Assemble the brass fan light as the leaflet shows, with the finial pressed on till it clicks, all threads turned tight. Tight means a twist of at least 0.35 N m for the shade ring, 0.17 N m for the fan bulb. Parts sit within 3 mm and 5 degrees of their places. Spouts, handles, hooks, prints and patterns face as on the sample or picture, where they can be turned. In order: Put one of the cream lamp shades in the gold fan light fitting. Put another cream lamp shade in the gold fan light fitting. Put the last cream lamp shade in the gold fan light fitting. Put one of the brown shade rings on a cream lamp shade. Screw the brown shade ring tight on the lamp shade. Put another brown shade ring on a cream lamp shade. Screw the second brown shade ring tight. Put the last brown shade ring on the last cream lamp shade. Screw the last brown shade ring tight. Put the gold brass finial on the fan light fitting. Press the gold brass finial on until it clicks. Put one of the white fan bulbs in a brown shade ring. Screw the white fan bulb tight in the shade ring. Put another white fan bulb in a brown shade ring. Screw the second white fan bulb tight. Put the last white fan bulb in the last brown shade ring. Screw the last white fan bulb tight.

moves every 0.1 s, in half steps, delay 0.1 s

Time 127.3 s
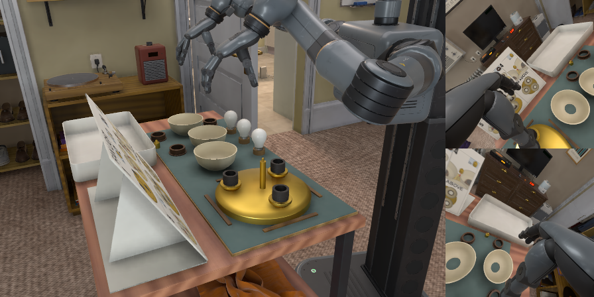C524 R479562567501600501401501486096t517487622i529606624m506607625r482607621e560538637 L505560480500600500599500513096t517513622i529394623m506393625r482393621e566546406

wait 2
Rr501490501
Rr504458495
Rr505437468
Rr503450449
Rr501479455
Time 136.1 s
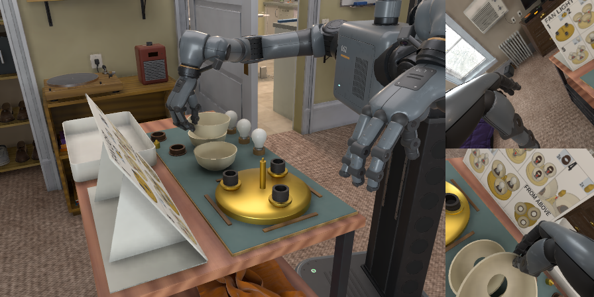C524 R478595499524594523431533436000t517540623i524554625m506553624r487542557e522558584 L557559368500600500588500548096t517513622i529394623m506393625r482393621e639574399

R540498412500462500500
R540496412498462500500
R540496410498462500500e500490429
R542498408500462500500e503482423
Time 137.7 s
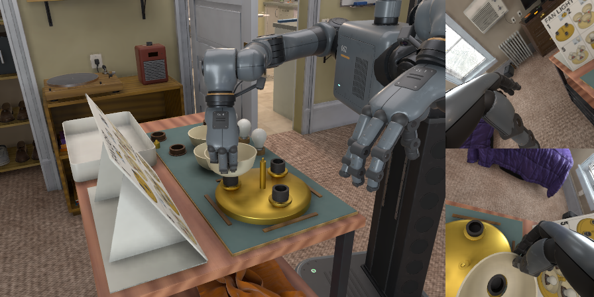C524 R502597443502595533494533406000t517540623i524554625m506553624r487542557e532550533 L556559368500600500588500548096t517513622i529394623m506393625r482393621e639574399

hold
hold
R498506498502500498500
R497512495506500499500e516492479
R499516496e511490486
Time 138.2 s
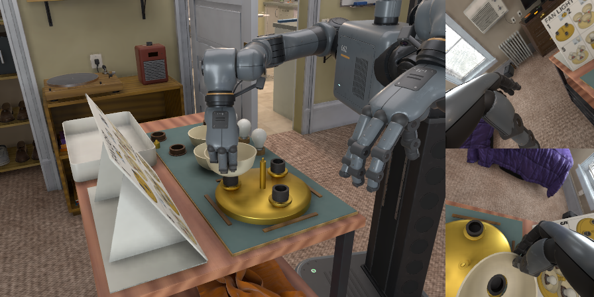C524 R502598443503594534494534406000t517540623i524554625m506553624r487542557e534549531 L556559369500600500588500548096t517513622i529394623m506393625r482393621e639574399

R500516498e502492498
R498520502
R500522502
R500526500e500500498
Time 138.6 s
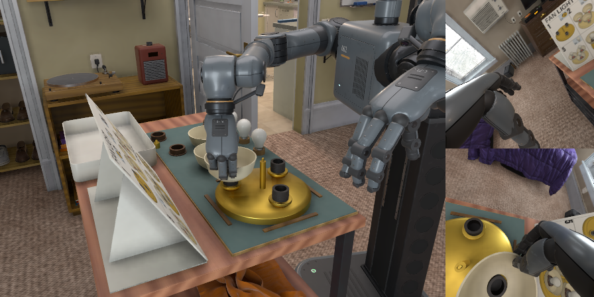C524 R501602442503594535494535407000t517540623i524554625m506553624r487542557e534549530 L557559368500600500588500548096t517513622i529394623m506393625r482393621e639574399

R500524500e500498502
Re499500504
R502504500
hold
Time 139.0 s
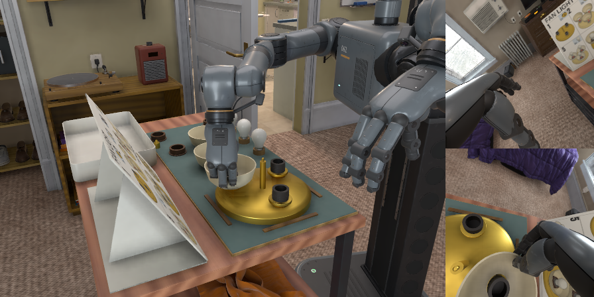C524 R501606442502594535494535407000t517540623i524554625m506553624r487542557e534549530 L557560368500600500588500548096t517513622i529394623m506393625r482393621e639574399

hold
Rt504519492i499489495m500493496r500501500
R500498498t501506498i500496499m500498499r500501500e502490498
Rt500499500i500501500m500501500r500499500e503488496
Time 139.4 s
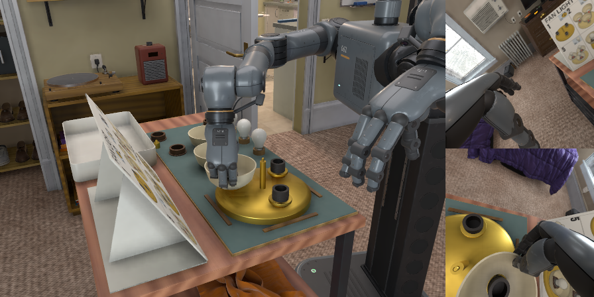C524 R502606442503594535494535407000t517540623i524554625m506553624r486543556e534549530 L557560368500600500588500548096t517513622i529394623m506393625r482393621e639574399

R498496498t500499500i500501500m500501500r500499500
R501498496t500499500i500502500m500502500e504488491
R501494496t500499500i500502500m500502500e505486495
R498474498t500495500i501506500m500506500r500500502e503482496
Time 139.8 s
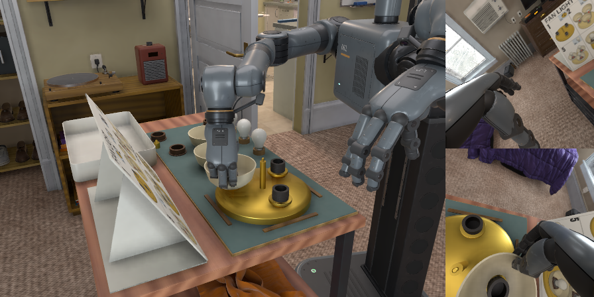C524 R501606441502594535494535407002t517537624i524556625m506555624r487542557e535546529 L557560368500600500588500548096t517513622i529394623m506393625r482393621e639574399

R497454504t500488499i501510499m500511500r500499505e499472506
R491444527500504500500t500490500i501509500r500498506
R483444554498508500500t500494500r500499506
R472456582498514500500t500499500r500500505 L500498502
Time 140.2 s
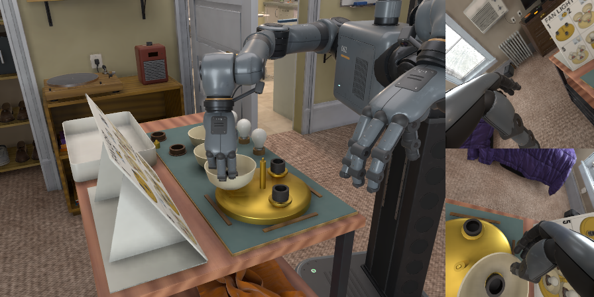C524 R500596445503594535492535407022t517527623i525566624m506565624r487540562e531540536 L557560368500600500588500548096t517513622i529394623m506393625r482393621e639574399

R464474601498516500500m500501500
R463488607500516498500r500500502
R463498607500518498500e474490603
R464512603500518500500e483492599
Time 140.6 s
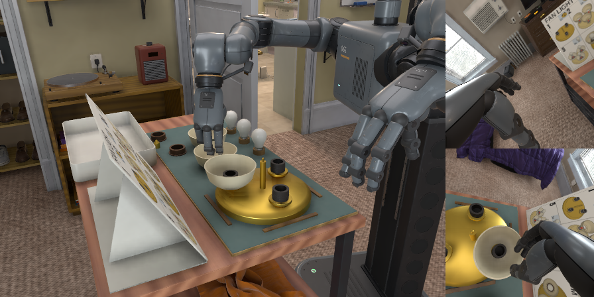C524 R493591466507594533481534408024t517527623i525567625m506567624r487540566e522537559 L557559368500600500588500548096t517513622i529394623m506393625r482393621e639574399

R465528597498516500500
R472550582500514500500
R480566559500514500500
R490564533500510500500
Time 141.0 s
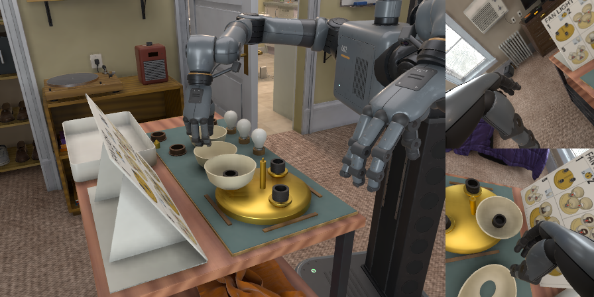C524 R487599485510594531470533410024t517526623i525567625m506567624r487540566e521541576 L557559369500600500588500548096t517513622i529394623m506393625r482393621e639574399

R495552513500506500500
R500528502
hold
hold
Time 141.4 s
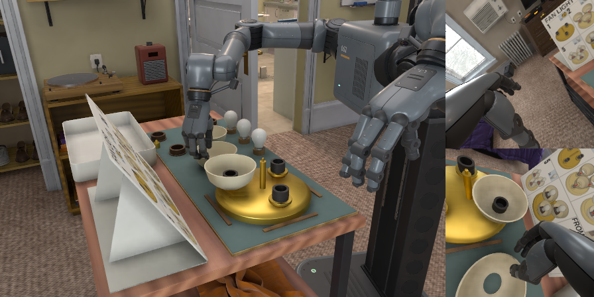C524 R486608487512594531467533412024t517527623i525567625m506567624r487540566e521544577 L557560368500600500588500548096t517513622i529394623m506393625r482393621e639574399

hold
hold
R498512500
R498526502
R498534502
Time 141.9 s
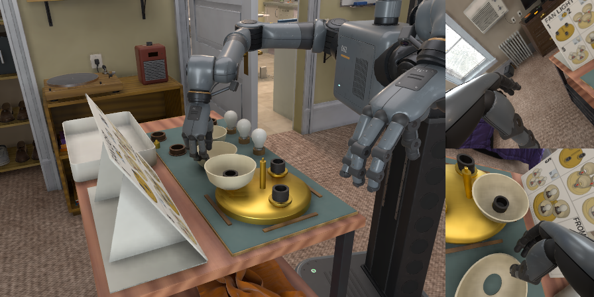C524 R486611488512594531467533412024t517527623i525567625m506567624r487540566e521545577 L557560368500600500588500548096t517513622i529394623m506393625r482393621e639574399

R500530502
R503526505e501504504
R503518505
R501508504
